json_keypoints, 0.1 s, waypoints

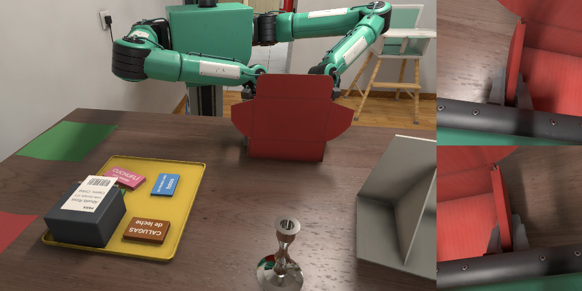R 534 25 21, 46 -18 -87, -37 -93 0, 9. L 609 226 29, 49 -19 -85, -36 -93 0, 11. Base. Camera 1264 -242 504, -82 18 -54, 23 97 -2
{"right": {"points": [478.6, 47.6, 125.3, 539.6, 39.1, 21.2, 528.7, 11.7, 21.2]}, "left": {"points": [551.0, 248.5, 131.7, 603.8, 211.3, 29.4, 615.0, 240.4, 29.3]}, "base": [0.0, 0.0, 0.000]}

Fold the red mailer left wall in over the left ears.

{"right": {"points": [479.3, 46.3, 117.1, 540.7, 36.4, 13.6, 530.5, 10.9, 13.6]}, "left": {"points": [551.8, 246.1, 117.4, 603.6, 209.3, 14.7, 613.8, 235.2, 14.4]}, "base": [0.0, -0.1, -0.001]}
